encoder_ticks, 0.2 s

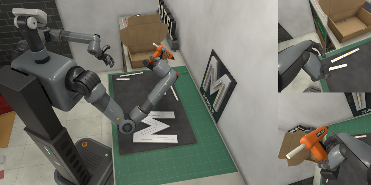R joints -2 35 42 110 -106 83 -107, 502 -382 321, 48 84 -25, 64 -54 -55, 40, tips 17 19 124, 27 86 125, 6 65 125, -15 70 121. L joints 69 45 -72 104 -126 70 -55, 517 -46 135, 0 -56 -83, -78 -52 35, 12, tips 18 -26 107, 26 -66 109, 6 -44 75, -13 -40 67. Torso joints 700. Base. Camera -400 -739 1057, 60 32 -73, 45 -89 -1
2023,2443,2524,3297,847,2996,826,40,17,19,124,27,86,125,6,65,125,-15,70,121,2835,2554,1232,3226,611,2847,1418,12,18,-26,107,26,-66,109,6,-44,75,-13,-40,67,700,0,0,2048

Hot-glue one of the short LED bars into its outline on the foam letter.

2022,2443,2526,3299,848,2995,825,25,17,25,122,27,81,125,6,62,124,-15,70,121,2878,2453,1188,3150,573,2945,1441,12,17,-26,107,26,-66,109,6,-44,75,-13,-40,67,700,0,0,2048
